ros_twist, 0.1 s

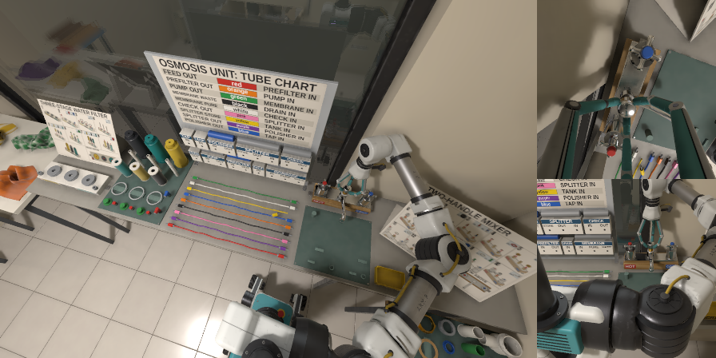R 650 -143 114, 0 0 -100, -99 10 0, 28, tips 0 -20 199, 17 10 199, -18 11 199. Base. Camera 100 18 974, 47 19 -86, 36 -93 0

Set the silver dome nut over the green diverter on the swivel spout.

twist: {linear: {x: -0.002, y: 0.001, z: -0.021}, angular: {x: 0.00, y: 0.00, z: 0.00}}
gripper: {position: 0.013}
thumb: {thumb_x: 0.000, thumb_y: -0.004, thumb_z: 0.012}
index: {index_x: -0.010, index_y: 0.001, index_z: 0.000}
middle: {middle_x: 0.000, middle_y: 0.000, middle_z: 0.000}
cmd_vel: {linear: {x: 0.000, y: 0.000}, angular: {z: 0.00}}
